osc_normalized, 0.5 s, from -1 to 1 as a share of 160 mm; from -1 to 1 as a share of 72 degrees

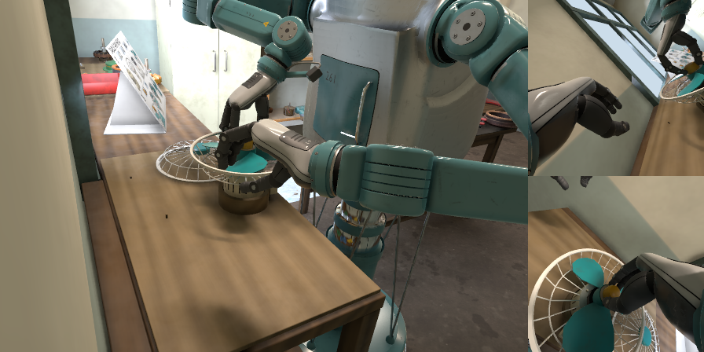R 377 -1 160, 0 1 -100, 100 3 0, 23, tips 15 26 124, 22 63 126, 4 64 125. L 490 213 205, 35 -60 -72, -36 62 -69, 28, tips 15 -25 125, 21 -68 125, 4 -69 125. Base. Camera 684 630 440, -44 -77 -46, -89 46 6

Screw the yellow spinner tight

[0.005, -0.006, -0.001, 0.002, -0.002, -0.659, 0.84, 0.000, 0.000, 0.000, 0.000, 0.000, 0.000, 0.000, 0.000, 0.000, 0.000, 0.000, 0.000, 0.000, 0.000, 0.000, 0.41, 0.000, 0.000, 0.000, 0.000, 0.000, 0.000, 0.000, 0.000, 0.000, 0.000, 0.000, 0.000]
